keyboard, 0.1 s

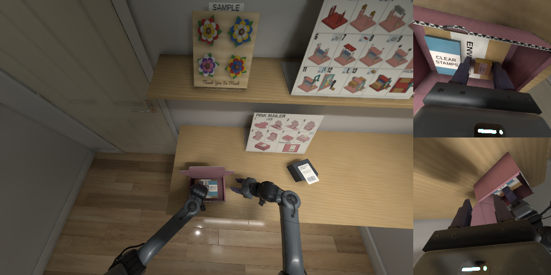R 166 828 115, -56 79 26, -58 -15 -80, 50. L -34 914 106, 0 98 19, -100 0 0, 51. Base. Head 0 63. Camera 946, 0 89 45, 100 0 0

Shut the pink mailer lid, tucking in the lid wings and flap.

R> d5 w2 i3 q6 j2 L> x1
